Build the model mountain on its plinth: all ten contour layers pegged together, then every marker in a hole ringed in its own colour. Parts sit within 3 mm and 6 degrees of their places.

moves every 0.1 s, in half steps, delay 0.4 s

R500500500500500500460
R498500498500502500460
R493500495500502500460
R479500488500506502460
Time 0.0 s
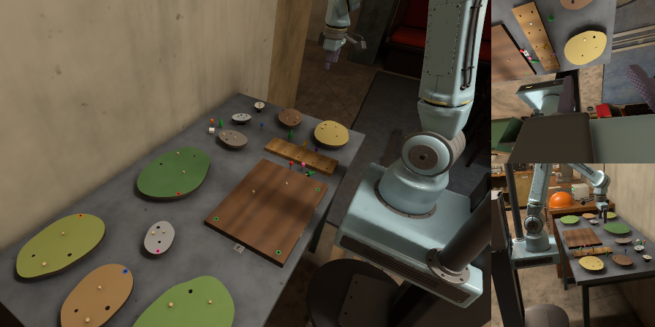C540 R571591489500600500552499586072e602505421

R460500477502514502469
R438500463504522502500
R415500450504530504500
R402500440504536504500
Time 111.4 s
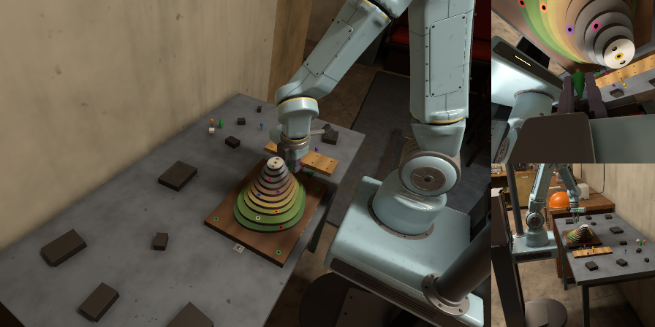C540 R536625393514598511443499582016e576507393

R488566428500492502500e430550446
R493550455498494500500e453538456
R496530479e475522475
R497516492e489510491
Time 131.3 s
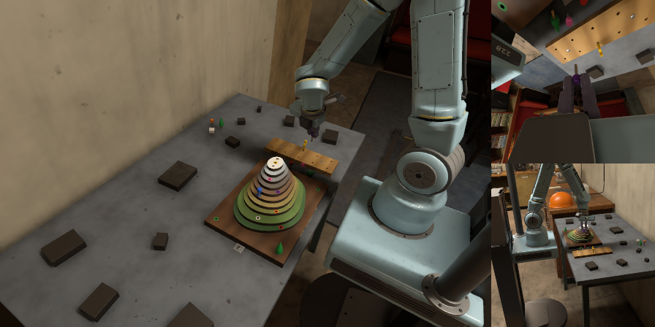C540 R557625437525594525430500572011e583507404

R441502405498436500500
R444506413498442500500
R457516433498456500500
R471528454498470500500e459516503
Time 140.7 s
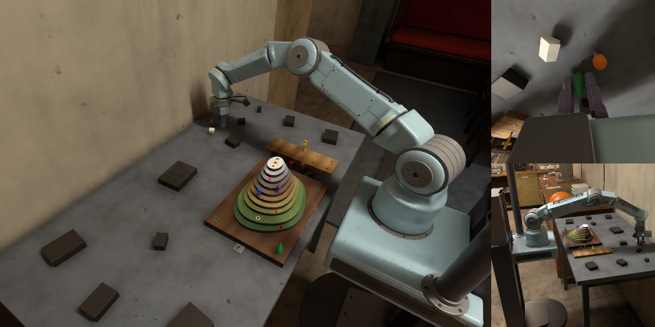C540 R485658496500600501452500588017e546571454

R500480498
R500466486500498500500
R499458470500494500500
R501468442500488500500
R504486414500484500500
R505496388498478500500
R506496374498476500500
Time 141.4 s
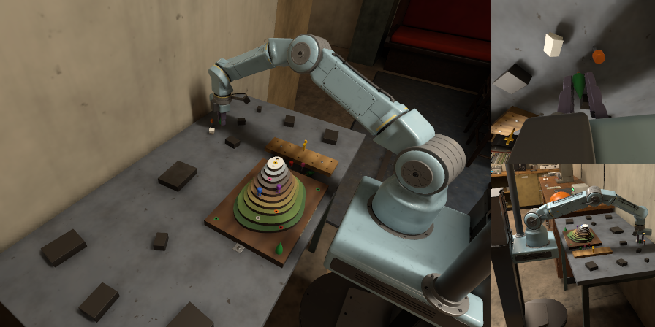C540 R485654495500600501452499587017e547568453

R507498370500476498500
R505500366500474498500
R505500366498474500500
R507500368498474500500
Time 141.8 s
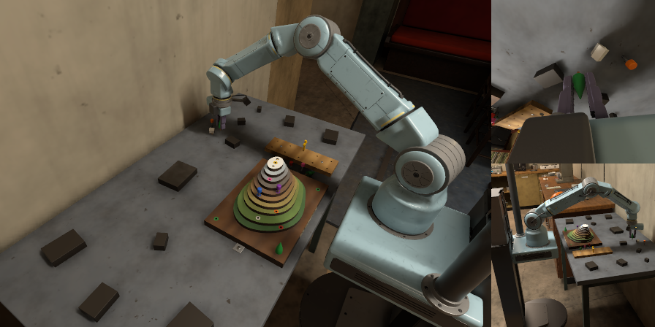C540 R486649477500600501441499581017e549555446

R507498368500474500500
R505500366500474500500
R505500366500474500500
R507500370500474498500
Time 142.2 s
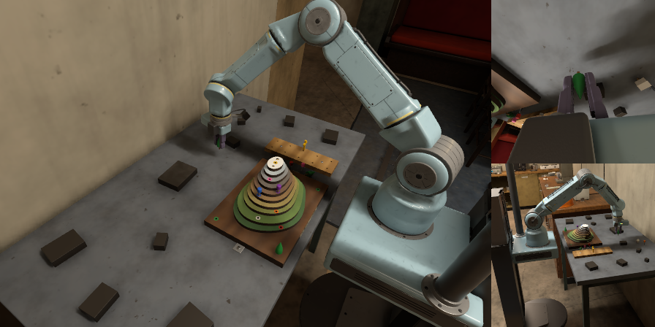C540 R487649448500600500427500568017e547544435

R507498368500474498500
R505498370498476500500
R505500384498478500500
R504500400500480500500
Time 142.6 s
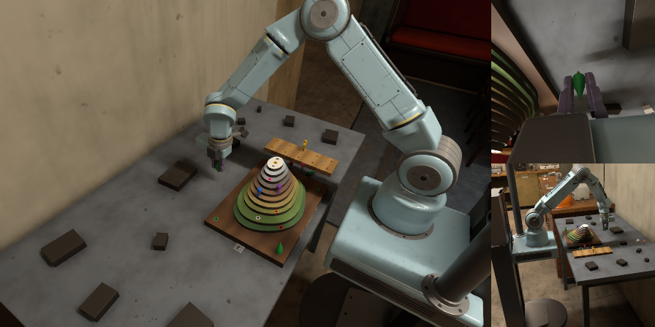C540 R488649418500600500415500552017e543537421

R502502428500486500500
R503508456500492500500
R502512480
R501512494
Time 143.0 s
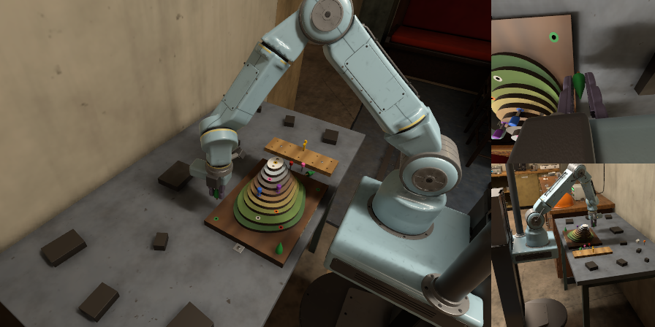C540 R489649390501600500406501535017e539535407

R500508500
hold
hold
hold
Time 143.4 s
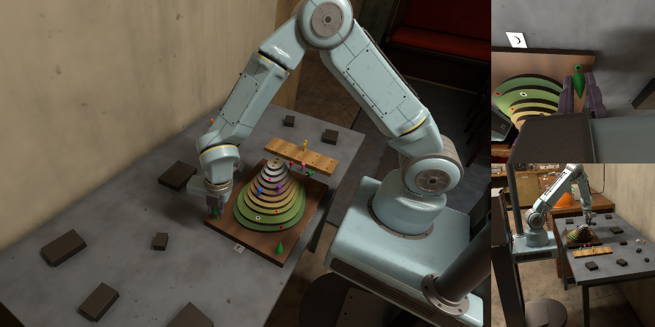C540 R489650379500600500404500528017e536535400

hold
R500502502
R500504502
R498504502500500502500
R498504500
R500506500
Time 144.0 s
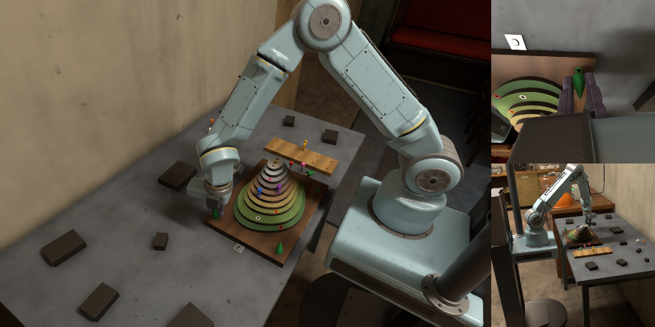C540 R489651379500600500404500528017e536536400

R500508500
R500508500
R500508500
R500510500
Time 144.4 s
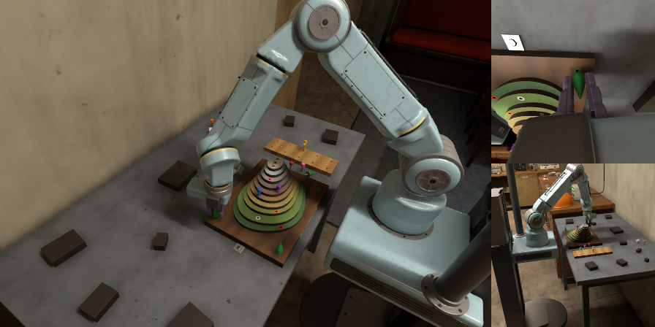C540 R489652379500600500404500528017e536536400

R500510500
R500508500
hold
hold
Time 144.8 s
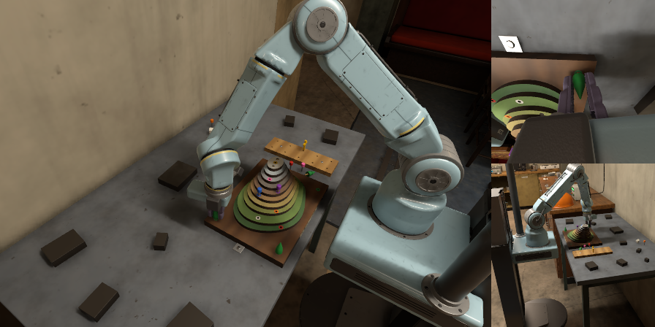C540 R489654379500600500404500528017e535537400

R500502500500500500512
hold
R500500500
hold
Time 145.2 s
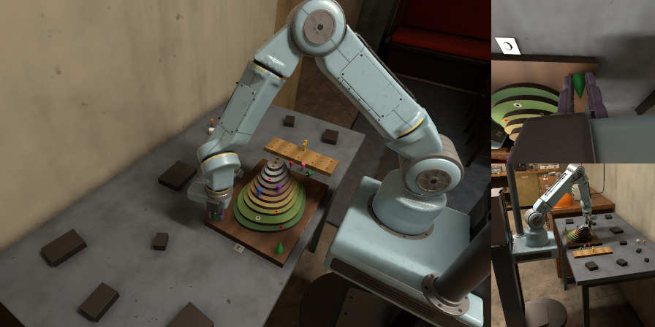C540 R489655379499600500404499528017e534538400

hold
hold
hold
hold
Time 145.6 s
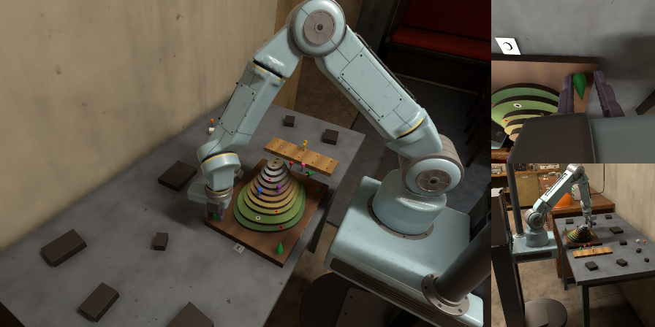C540 R489655379499600500404499528029e534538400

R504492500
R506482501
R504462498
R502446500
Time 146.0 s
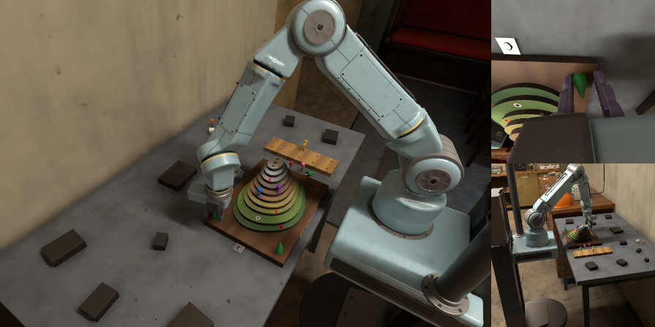C540 R489655379499600500404499528029e534538400

R502450504500498498500
R498466514502498498500
R496484536504496498500
R493496560506492499500
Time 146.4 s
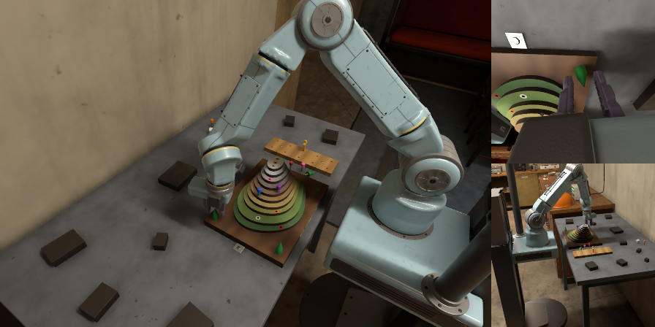C540 R490649379499600500404499528029e537535400

R490500589510490497500
R487500609515486496500
R488500623517484496500
R487502627516484498500
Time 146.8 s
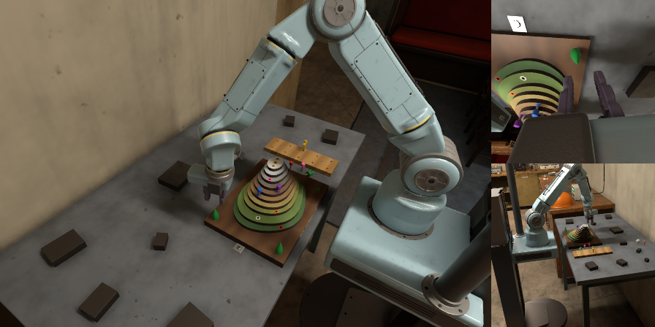C540 R490643385500600503403500526029e541531402

R485500629516484500500
R485500631516484498500e505518547
R485500631516484498500
R483500629516484500500
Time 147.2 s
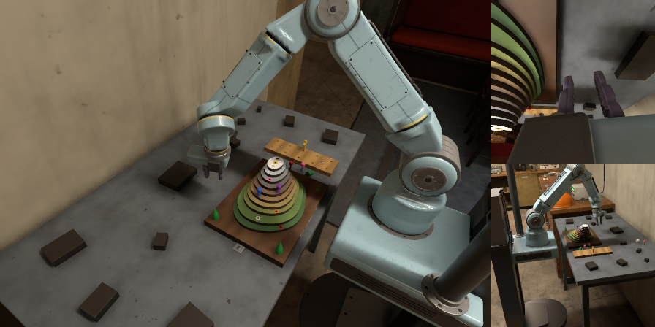C540 R487643409502599513401500515029e542533410

R483498627516484502500
R483498629516484502500
R485500629518484502500
R483500629518484502500
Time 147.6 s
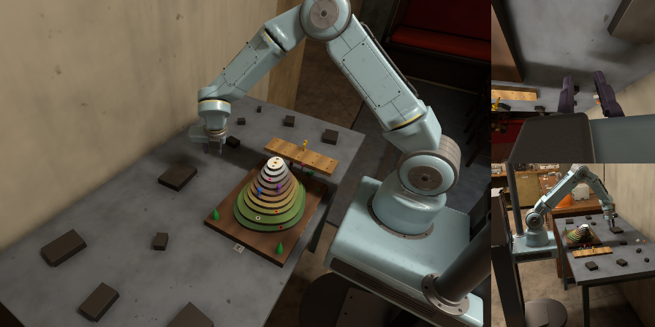C540 R484643438501597525400501503029e543536420

R481498627516484502500
R484500625516484504500
R485504613516486504500
R487510597514488504500
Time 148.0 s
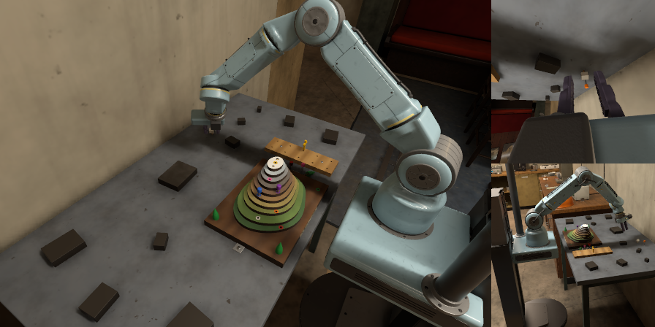C540 R481643467497593537400500490029e544542428

R490524567508490503500
R491532541506494503500
R494528519
R496518504
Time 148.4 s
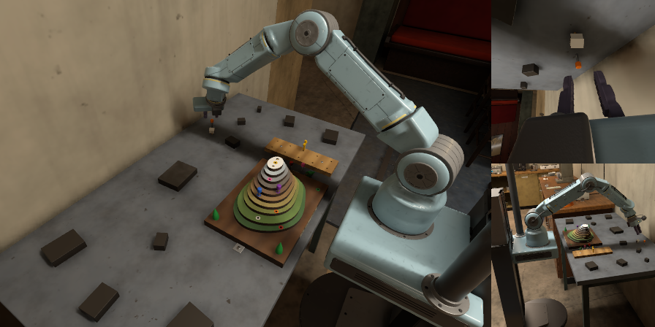C540 R478643493491588547402501480029e544551438

hold
R500502500
hold
hold
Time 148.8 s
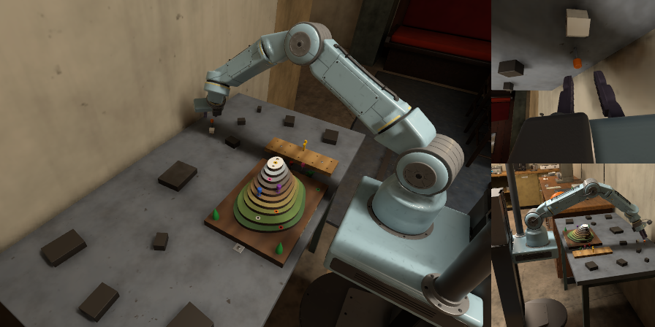C540 R477649501489586549403501476029e543559443

hold
R500502498500500500495
R500504498
R500510500
R500516500500500502500
R498518500
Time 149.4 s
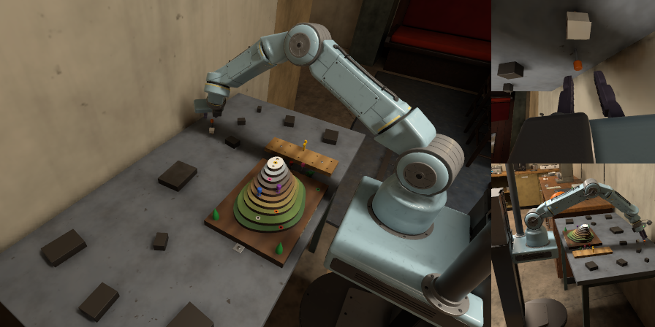C540 R477650501488586549403501476029e542559443

R498518500
R498514500
hold
hold
